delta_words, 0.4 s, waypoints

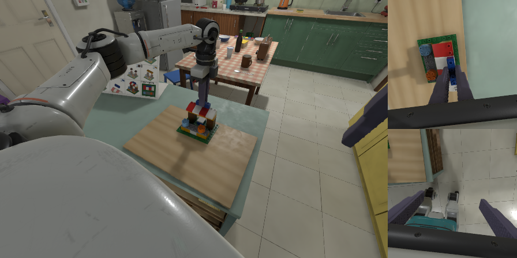R 256 142 84, 0 100 0, 75 0 -66, 128. L 40 377 533, 0 100 0, 49 0 87, 15. Base. Head 41 45. Camera 512, 0 71 70, 100 0 0

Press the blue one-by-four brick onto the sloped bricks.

R right 0 L down 9 tipaway 0 close 14 B500500500
